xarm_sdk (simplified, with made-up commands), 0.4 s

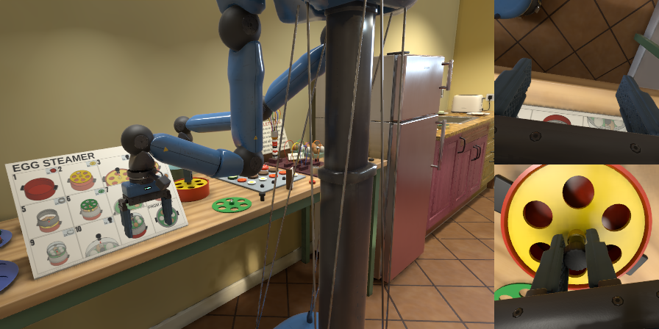R 515 187 77, 0 0 -100, 81 -59 0, 23. L 121 513 107, 0 1 -100, 0 100 1, 94. Base. Camera -615 765 446, 76 -60 -25, -63 -78 -5
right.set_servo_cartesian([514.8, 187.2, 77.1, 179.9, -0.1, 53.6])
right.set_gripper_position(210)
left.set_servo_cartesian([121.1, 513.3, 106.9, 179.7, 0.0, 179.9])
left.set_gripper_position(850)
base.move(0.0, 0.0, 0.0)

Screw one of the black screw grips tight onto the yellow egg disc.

right.set_servo_cartesian([514.4, 186.6, 75.6, 180.2, 0.0, 53.6])
right.set_gripper_position(349)
left.set_servo_cartesian([121.2, 513.2, 107.0, 179.7, 0.0, 179.9])
base.move(-0.1, 0.2, 0.0)
